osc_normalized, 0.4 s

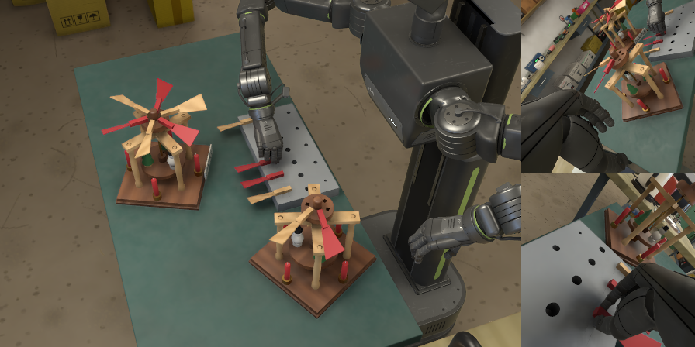R 366 -84 45, 0 0 -100, 0 100 0, 3, tips 13 28 105, 13 50 105, 5 37 62, -8 34 55, -18 33 50. L 236 422 262, 0 0 -100, -82 58 0, 36, tips 12 -15 104, 18 -63 105, 3 -64 105, -10 -64 102, -23 -66 92. Base. Camera 739 935 1233, -21 -62 -75, -94 33 -1

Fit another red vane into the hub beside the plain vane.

[0.004, 0.019, 0.160, -0.001, 0.002, -0.021, 0.99, 0.001, 0.047, -0.018, 0.006, -0.033, -0.016, 0.000, 0.002, -0.025, 0.000, -0.001, -0.021, 0.005, 0.007, -0.009, 0.000, 0.000, 0.000, 0.000, 0.000, 0.000, 0.11, 0.000, 0.000, 0.000, 0.000, 0.000, 0.000, 0.000, 0.000, 0.000, 0.000, 0.000, 0.000, 0.000, 0.000, 0.000, 0.000, 0.000, 0.000]
